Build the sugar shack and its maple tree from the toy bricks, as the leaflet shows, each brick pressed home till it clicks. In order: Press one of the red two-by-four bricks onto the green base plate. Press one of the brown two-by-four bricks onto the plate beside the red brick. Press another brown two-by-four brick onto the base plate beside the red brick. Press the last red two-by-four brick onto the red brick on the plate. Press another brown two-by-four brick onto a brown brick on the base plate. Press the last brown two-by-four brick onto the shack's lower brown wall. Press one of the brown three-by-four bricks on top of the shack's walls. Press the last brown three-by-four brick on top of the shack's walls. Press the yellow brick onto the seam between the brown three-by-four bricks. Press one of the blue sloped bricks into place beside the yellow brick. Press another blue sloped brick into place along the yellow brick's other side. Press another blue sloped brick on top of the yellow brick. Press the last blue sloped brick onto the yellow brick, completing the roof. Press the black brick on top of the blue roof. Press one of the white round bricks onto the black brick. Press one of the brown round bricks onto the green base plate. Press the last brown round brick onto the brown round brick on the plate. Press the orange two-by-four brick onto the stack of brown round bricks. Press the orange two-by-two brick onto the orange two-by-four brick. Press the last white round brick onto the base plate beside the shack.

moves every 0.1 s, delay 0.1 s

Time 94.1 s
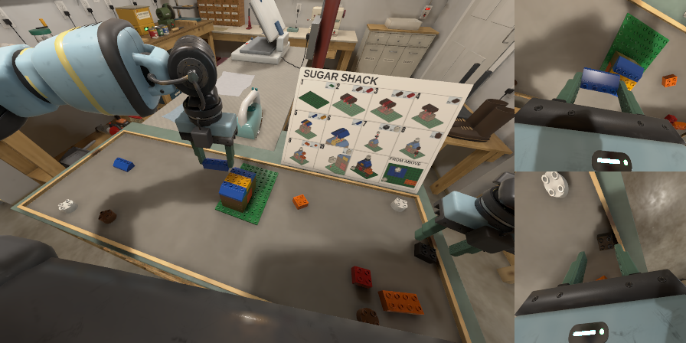C549 R598591282500600500585501447052e642535221 L477573327499600500598501479062e401522306 E510549

R504501498 L528498497500513499500
R501501499 L519499497500509500500
L510501499
L503503500
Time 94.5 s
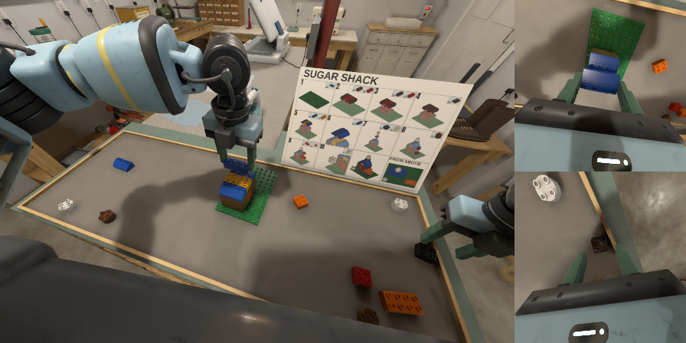C549 R600592281500600500585500447052e642536218 L489573325500600500593500462062e413521310 E510549

L499503500500500499500
hold
hold
hold
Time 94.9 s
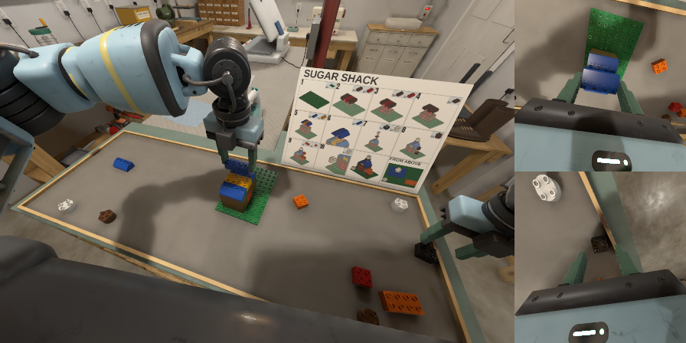C549 R600592281500600500585500447052e642536218 L489574325500600500593499462062e413522310 E510549

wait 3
R499510499500501500500 L501509500
R498520499500502501500 L501516499
R499521499 L501515499
R500516500 L500509500
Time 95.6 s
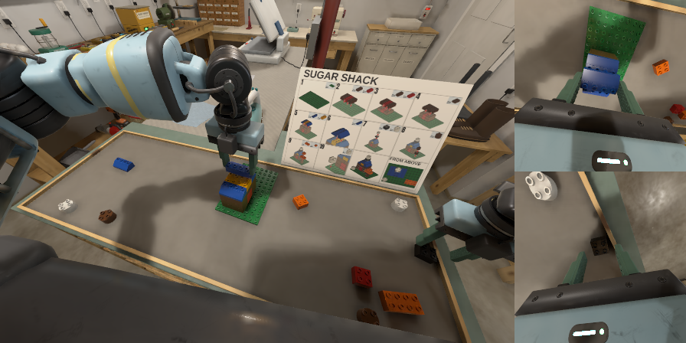C549 R599596281500600500584500446052e643537218 L489577325500600500593499462062e413524310 E510549

R500511500 L500506499
R500506500 L499503498
R500503500 L501501499
L502501501
